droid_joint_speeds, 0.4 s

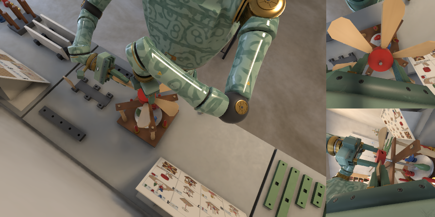R joints 27 40 -34 109 136 -65 6, 401 -58 249, -2 99 -12, 51 -9 -86, 4. L joints 77 18 -69 110 133 -142 -69, 398 42 258, -1 0 -100, 51 86 0, 67. Torso joints 347. Base. Camera 642 237 832, -36 -18 -92, -54 84 5

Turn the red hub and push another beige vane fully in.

[0.05, 0.06, -0.04, 0.14, -0.20, 0.14, 0.17, 1.00, 0.00, 0.00, 0.00, 0.00, 0.00, 0.00, 0.00, 0.48, 0.000, 0.000, 0.000, 0.000]
